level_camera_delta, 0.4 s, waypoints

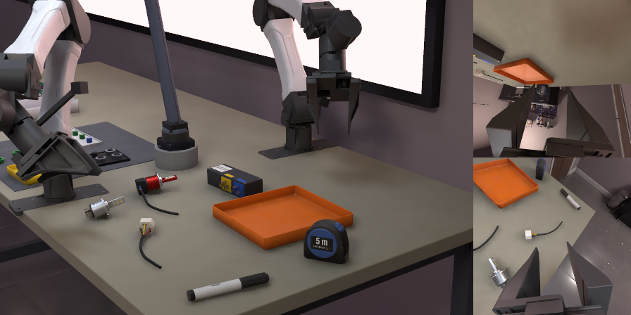R -267 452 1316, 67 63 -38, -14 -40 -91, 52. L 194 472 1600, -5 73 -68, 100 -2 -9, 60. Camera 1441, -1 32 95, 100 2 0

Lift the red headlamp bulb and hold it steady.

R539477507495478506500 L400492458519544491501
